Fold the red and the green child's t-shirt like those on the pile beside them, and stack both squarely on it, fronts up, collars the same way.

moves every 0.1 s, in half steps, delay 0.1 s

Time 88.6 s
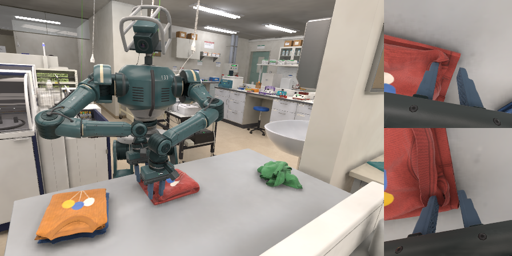C516 R458614452509599489416501446032e382552436 L476614426494599513417502445031e528538472

R483500487e485486499 L481500488497500503500
R483500489498500502500 L483502487
R490500492 L490502492
hold
hold
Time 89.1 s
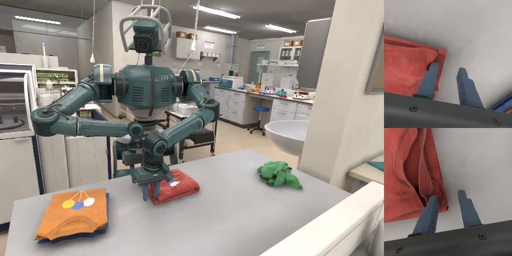C516 R455614450507599488416500446032e380550435 L472614424492599511417500445031e524539471

hold
hold
R488502492 L488500492
R476504485 L478500486
R474504483 L474500485
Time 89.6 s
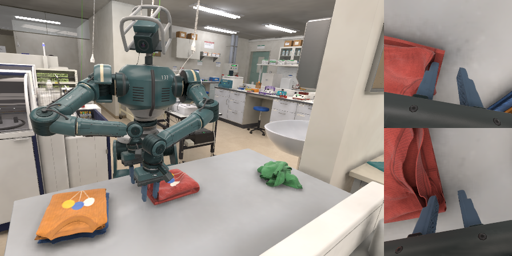C516 R453615448507599488416499446032e377549436 L470614423492599511417500445031e521539471

R476502485500500498500 L477500487
R480502486 L481500488
R483502489 L485500489500502500500
R488500492 L490500492
R493498495500500500505 L493500495500500500506
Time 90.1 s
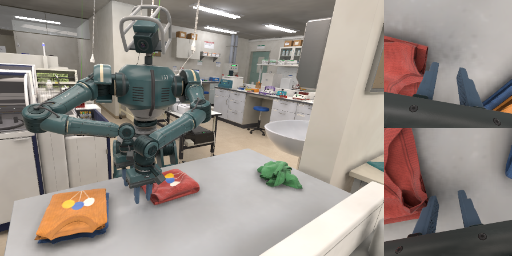C516 R447615445508599488416500446032e370548438 L465614419493599512416500446031e514540470

R498496498 L498496498
R500494500500500500509 L502492500500500500508
R500488502 L503486497
R500482502500500500511 L503482497500500500504
R501476504 L506478499
